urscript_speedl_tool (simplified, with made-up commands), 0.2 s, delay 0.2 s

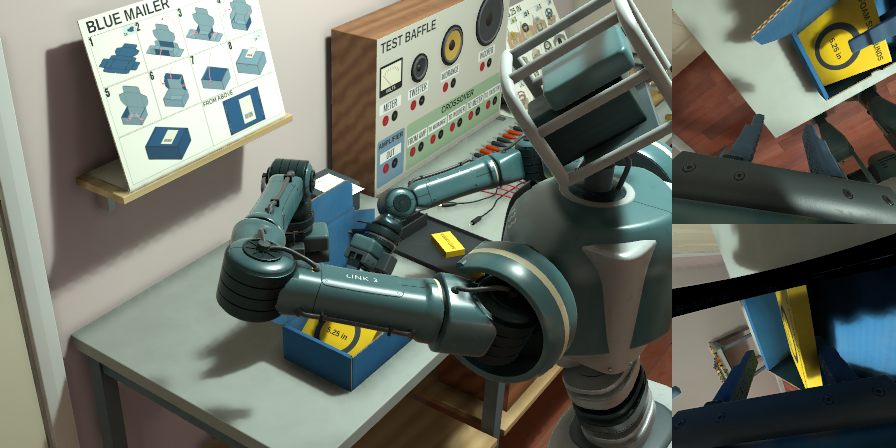R 18 962 1382, -43 69 -58, 43 73 54, 70. L -73 836 1230, -1 100 -1, 99 1 11, 50. Base. Camera 1858, 0 50 87, 100 1 0

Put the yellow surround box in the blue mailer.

right: speedl(in_tool([-0.002, 0.090, 0.050, -0.57, 0.00, 0.02]), a=5)
right: rq_move(93)
left: speedl(in_tool([0.000, 0.000, 0.000, 0.00, 0.00, 0.00]), a=5)
left: rq_move(140)
set_base([0.000, 0.000, 0.00])
